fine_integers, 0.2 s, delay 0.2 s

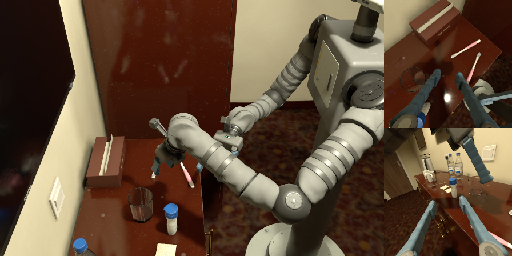R 483 186 112, 48 84 -23, 87 -50 0, 62. L 638 195 146, 29 -37 -88, -79 -62 0, 40. Camera 539 1072 998, 0 -78 -62, -100 0 0
48285,18616,11196,-17914,-10423,-14165,6150,63815,19507,14590,25721,-12507,6372,4000

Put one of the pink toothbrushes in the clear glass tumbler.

40841,8227,9583,-18389,-10617,-13788,6150,65953,7412,10891,19741,-19114,5098,4000
